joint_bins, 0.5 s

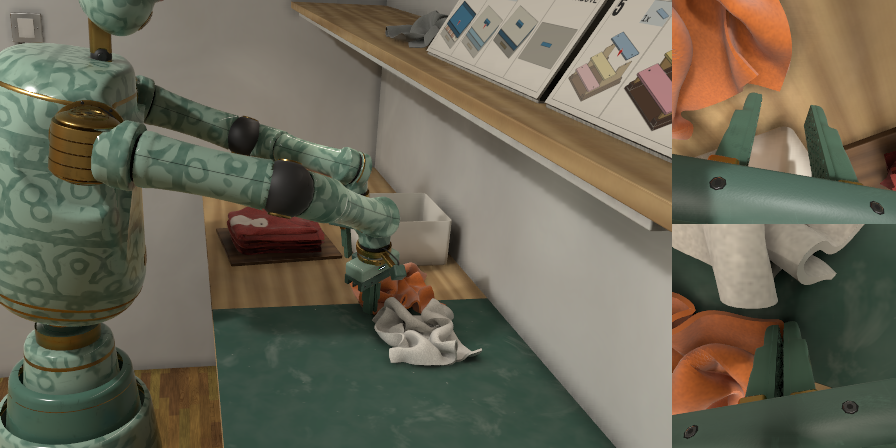R joints 92 15 -111 61 -99 67 -97, 603 -94 15, 6 16 -99, -84 -53 -13, 3. L joints 79 10 -75 61 91 -105 -50, 615 84 58, 14 7 -99, -74 67 -5, 36. Torso joints 272. Base. Camera 219 -1402 693, 21 91 -35, 98 -21 5

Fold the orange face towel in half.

128 128 128 128 128 128 128 0 120 125 125 122 117 139 136 84 128 128 128 128
